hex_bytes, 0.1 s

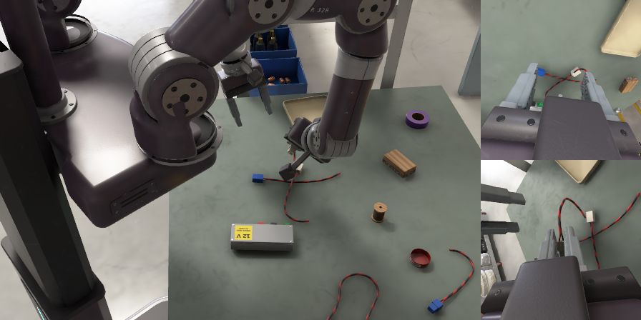R 118 771 864, -20 67 72, 81 52 -26, 15. L 23 784 977, 27 96 -11, 93 -22 30, 66. Base. Camera 908, -1 69 72, 100 1 0

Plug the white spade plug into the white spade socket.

8A085B78F88A83A886EBE77186C87D84A8BB916701800800800
